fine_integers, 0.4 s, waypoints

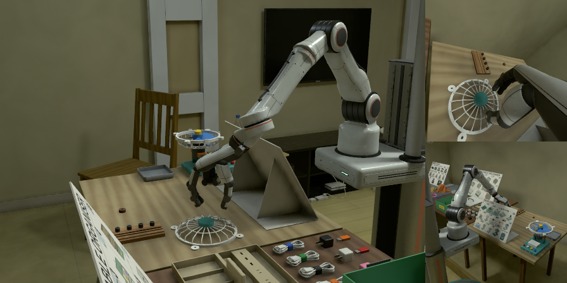R 710 174 94, 1 -1 -100, 77 -63 1, 62, tips 21 25 177, 33 108 178, 9 108 178, -14 57 94, -30 55 84. Base. Camera 1097 1403 631, -29 -92 -26, -95 31 -1
71012,17431,9430,28284,13423,98,6155,2089,2528,17665,3350,10801,17803,918,10826,17800,-1409,5680,9404,-2998,5547,8445,0,0,0

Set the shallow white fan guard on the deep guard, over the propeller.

73341,19381,5349,28206,13372,212,5796,2089,2728,17665,3350,10601,17804,918,10625,17800,-1415,5690,9394,-2973,5539,8429,3,20,2
